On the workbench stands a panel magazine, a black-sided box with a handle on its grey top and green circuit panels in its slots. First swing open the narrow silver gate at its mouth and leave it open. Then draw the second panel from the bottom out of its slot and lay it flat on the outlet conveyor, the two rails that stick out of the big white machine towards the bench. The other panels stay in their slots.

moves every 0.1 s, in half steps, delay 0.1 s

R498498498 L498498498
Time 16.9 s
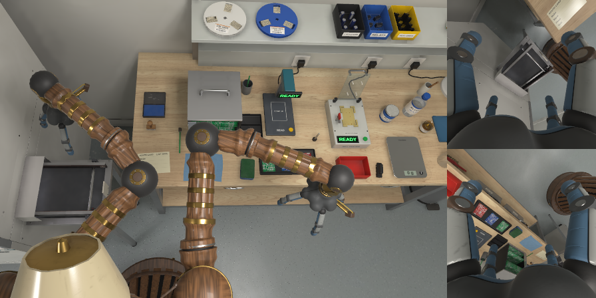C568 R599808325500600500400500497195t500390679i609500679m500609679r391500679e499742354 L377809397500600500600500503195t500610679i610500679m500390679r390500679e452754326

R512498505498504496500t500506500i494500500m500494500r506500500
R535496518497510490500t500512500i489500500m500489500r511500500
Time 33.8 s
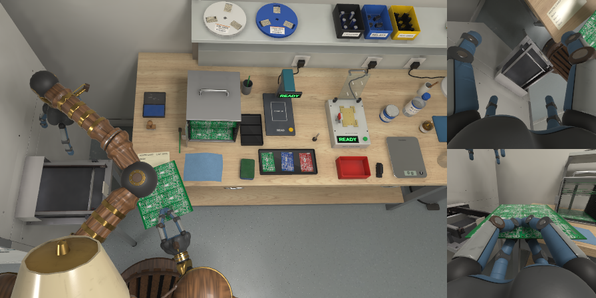C568 R457867326456487589562567540001t500489678i510499678m500509678r490500678e570848209 L378809397500600500600500503195t500610679i610500679m500390679r390500679e452755326

R394484502498466498500t498528479i462505468
R395484506498464496500t498528479
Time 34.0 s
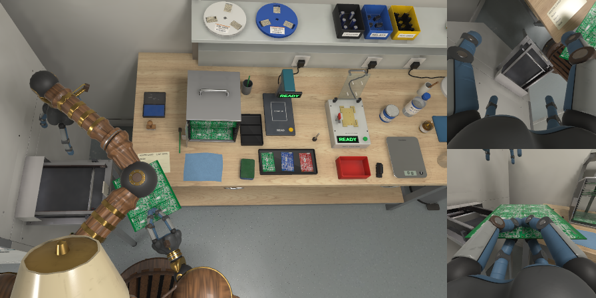C568 R445866326446488583557567547001t500489678i510499678m500509678r490500678e567853213 L377809397500600500600500503195t500610679i610500679m500390679r390500679e452755326

R397482512496462494500t498528479r539499466e469540550
R401484518494462494500t498528479e450546537
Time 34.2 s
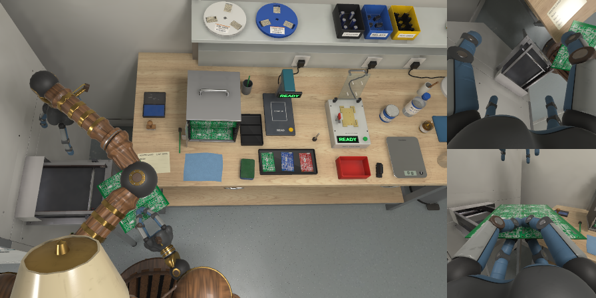C568 R433864327435490576552567553001t500489678i510499678m500509678r490500678e563857218 L377809397500600500600500503195t500610679i610500679m500390679r390500679e452755326

R407484520496462496500t498528479e419552511
R418484523496464496500t498528479e403554506
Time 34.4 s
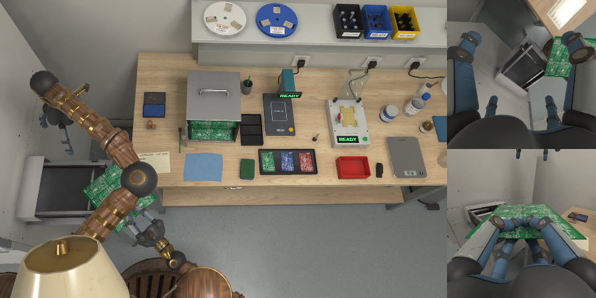C568 R422863329425493566546567558001t500489678i510499678m499509678r490500678e554863219 L378809397500600500600500503195t500610679i610500679m500390679r390500679e452755326

R426484530496464494500t498528480i462505469
R430492538495464490500t498528479m500457461
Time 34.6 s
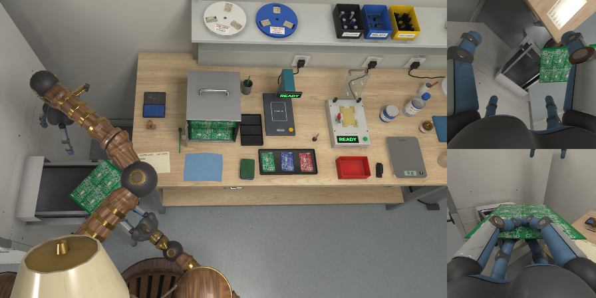C568 R413862332417495556539567563001t500489678i510499678m499509678r490500678e545868222 L377809397500600500600500503195t500610679i610500679m500390679r390500679e452755326

R433490540494462492500t498528479
R439492544494464492500t497528479
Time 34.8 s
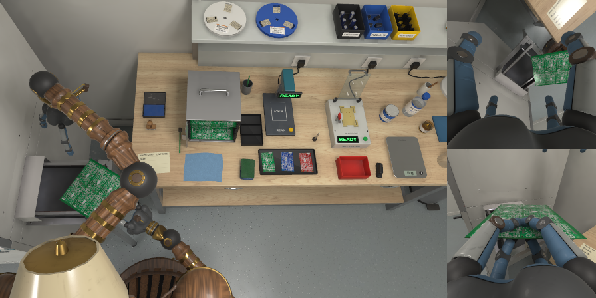C568 R405861336410500544532567567001t500489678i510499678m499509678r490500678e536873230 L377809397500600500600500503195t500610679i610500679m500390679r390500679e452755326

R445494547495464490500t497528479
R455496547495468490500t497528480i462506469 L496498496
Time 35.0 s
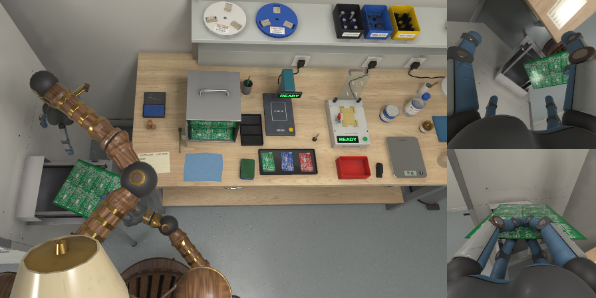C568 R399861341405503531525568569001t500489678i510499678m500509678r490500678e524877239 L378809397500600500600500503195t500610679i610500679m500390679r390500679e452755326

R461500546495470490500t497528480
R461504546495472488500t497528480r539499467
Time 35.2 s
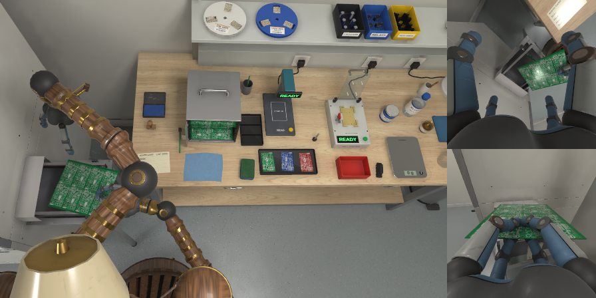C568 R394861346402508519519568570001t500489678i510499678m499509678r490500678e511879246 L377809397500600500600500503195t500610679i610500679m500390679r390500679e452755326

R461510548497474488500t497528480
R461514542497478490500t497528480
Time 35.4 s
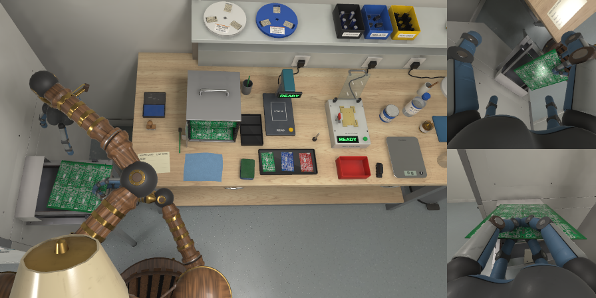C568 R390862351401512508514569571001t500489678i510499678m499509678r490500678e497879254 L377809397500600500600500503195t500610679i610500679m500390679r390500679e452755326

R462518528496484492500t497528480
R467518516498492494500t497528480i463506470
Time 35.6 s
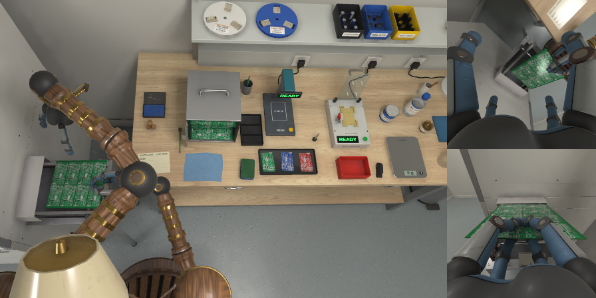C568 R386865355401515500511570571001t500489678i510499678m499509678r490500678e487878260 L377809397500600500600500503195t500610679i610500679m500390679r390500679e452755326

R480510507500496496500t497528480
R492502500t497528479
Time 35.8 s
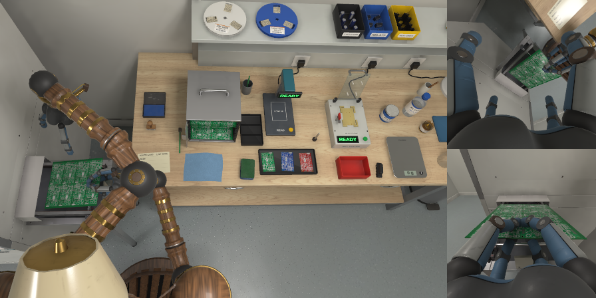C568 R382867356402517497510570571001t500489678i510499678m499509678r490500678e484877262 L377810397500600500600500503195t500610679i610500679m500390679r390500679e452755326

Rt497528479m500456460
Rt497528479
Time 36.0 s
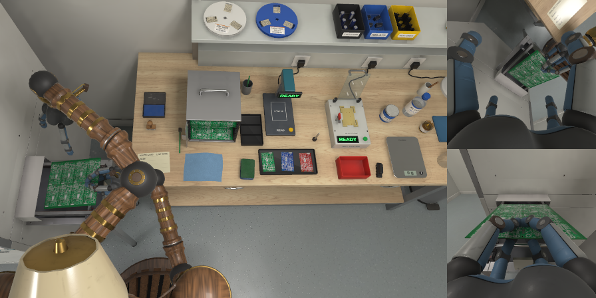C568 R382867356402518497510570571000t500489678i510499678m499509678r490500678e484877262 L377809397500600500600500503195t500610679i610500679m500390679r390500679e452755326

Rt497527479
Rt497527479
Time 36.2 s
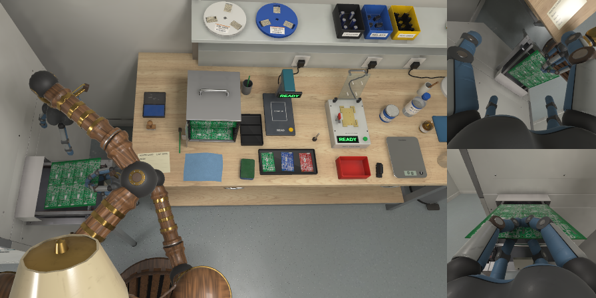C568 R382867356402518497510570571000t500489678i510499678m500509678r490500678e484877262 L377809397500600500600500503195t500610679i610500679m500390679r390500679e452755326

R498504498t497527480
R492516500502500502500t497527480
R488524499502498502500t497527480
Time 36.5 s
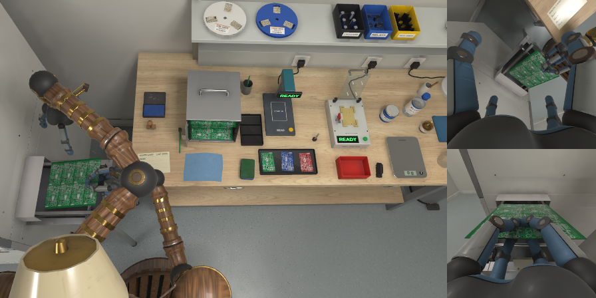C568 R382868357402518497510570571000t500489678i510499678m500509678r490500678e484877262 L377809397500600500600500503195t500610679i610500679m500390679r390500679e452755326

R488524499t497527480
R490520499t497527480
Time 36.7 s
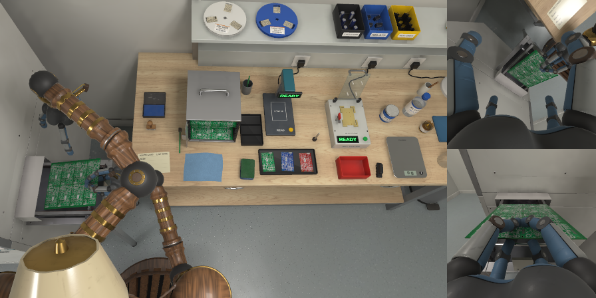C568 R380871357402517496509569572000t500489678i510499678m500509678r490500678e483877262 L377809397500600500600500503195t500610679i610500679m500390679r390500679e452755326

R494516500502500500500t497527480
R496512498t496527480i464507471
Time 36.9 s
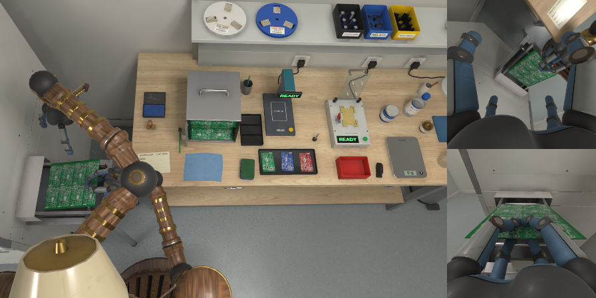C568 R379874357402517496509569572000t500489678i510499678m500509678r490500678e483877262 L377809397500600500600500503195t500610679i610500679m500390679r390500679e452755326

R498508498t496527480m500456459
R498504496t496527480
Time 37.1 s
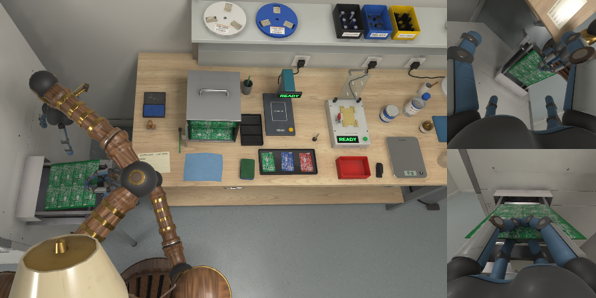C568 R379875357402518496509569572000t500489678i510499678m500509678r490500678e483877262 L377809397500600500600500503195t500610679i610500679m500390679r390500679e452755326

R500500494t496527480
R501500490t496527480
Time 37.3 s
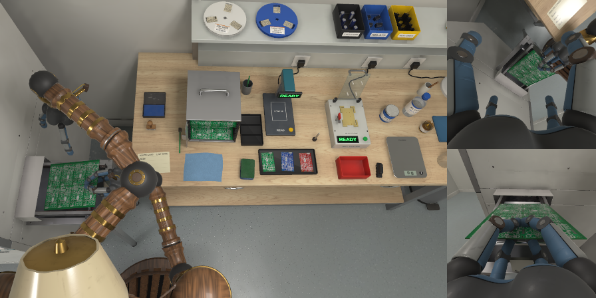C568 R379876357402517496509569572000t500489678i510499678m500509678r490500678e484877262 L377809397500600500600500503195t500610679i610500679m500390679r390500679e452755326

R501498490t496527480
R500500492t496527480
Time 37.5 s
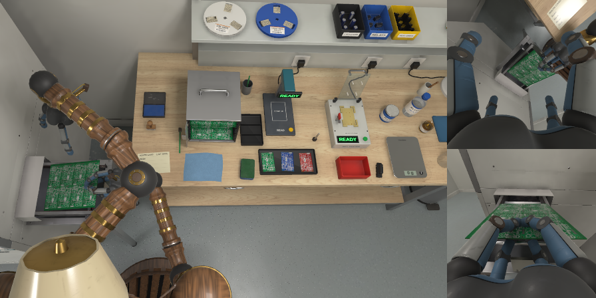C568 R379876356402517496509569572000t500489678i510499678m500509678r490500678e484877261 L377809397500600500600500503195t500610679i610500679m500390679r390500679e452755326

R498504496498498500500t496527480
R498506498t496527480
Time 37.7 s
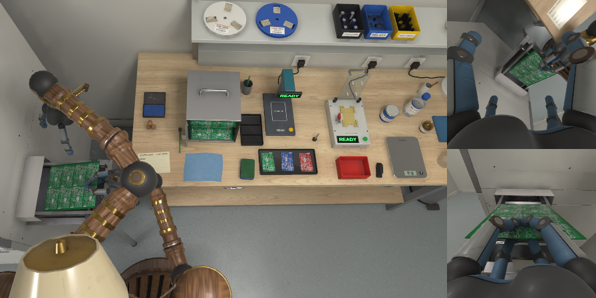C568 R379876355402518496509569572000t500489678i510499678m500509678r490500678e484877261 L377809397500600500600500503195t500610679i610500679m500390679r390500679e452755326

R498506502t496527480
R498504502t496527480
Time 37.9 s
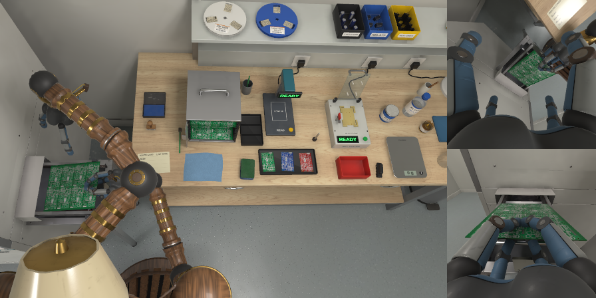C568 R379877356402518495509569571000t500489678i510499678m499509678r490500678e484877262 L377809397500600500600500503195t500610679i610500679m500390679r390500679e452755326

R500500500t496527480i464507472r538499468
Rt496527480
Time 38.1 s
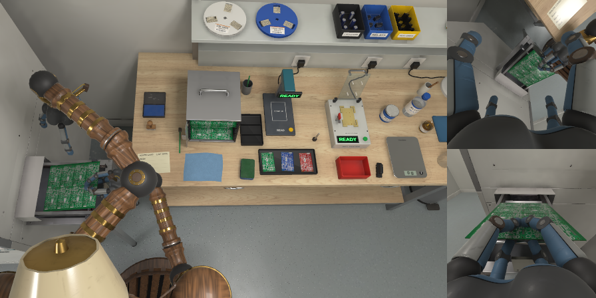C568 R379877356402517495509569571000t500489678i510499678m499509678r490500678e484877262 L377809397500600500600500503195t500610679i610500679m500390679r390500679e452755326

Rt496527480
Rt496527481
Rt496527480
Rt497523484i469506477m500460466r534499474
R498498498498502498500t499510494i486503492m500481488r515500491
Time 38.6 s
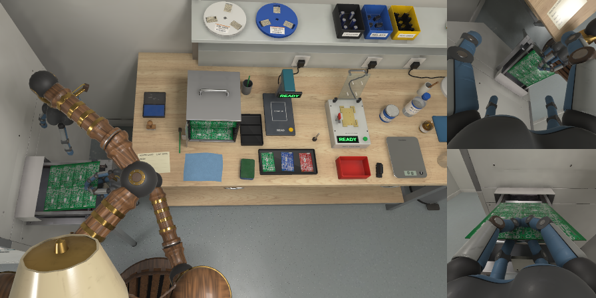C568 R379877356402517495509569571001t500489678i510499678m499509678r490500678e484877262 L377809397500600500600500503195t500610679i610500679m500390679r390500679e452755326

R498496498496506498500t500499500i500501500m500501500r499500500
R498496498494506498500i501500500
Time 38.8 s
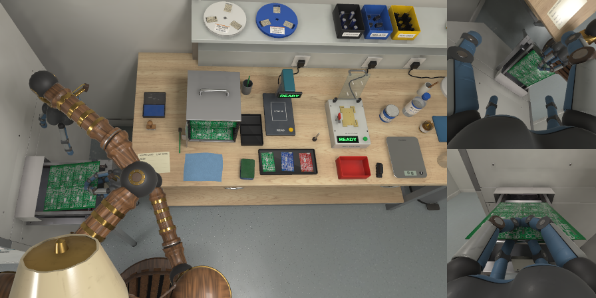C568 R378877356402518497511570570003t500488678i511499679m499511679r488500679e484877261 L377809397500600500600500503195t500610679i610500679m500390679r390500679e452755326

R500496500490504497500t500499499i501501499m500501499r499500499
R500498502492502498500t500499499i501501499m500501499r499499499
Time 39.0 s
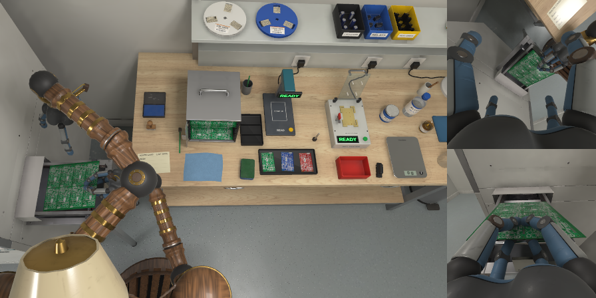C568 R378877356402519498513573567006t500486678i513499679m499512679r487500679e484877261 L377809397500600500600500503195t500610679i610500679m500390679r390500679e452755326

R498498504496500498500t500496499i504501499m500504499r496499499
R498498502498500498500t500490501i512501500m500512500r489499500
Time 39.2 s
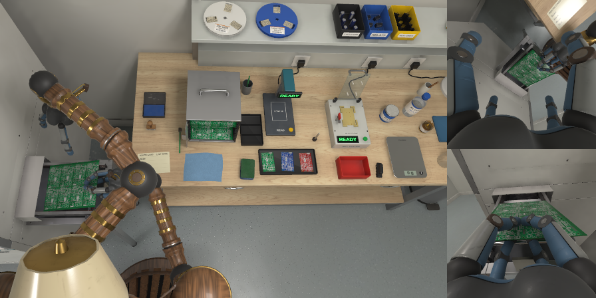C568 R378877357402520498514574566009t500485678i514499678m499513678r485500679e484877262 L377809397500600500600500503195t500610679i610500679m500390679r390500679e452755326

R498496502500500498500t500490501i515501500m500516500r485499500
R498494502t500493501i510501501m501516501r486499500
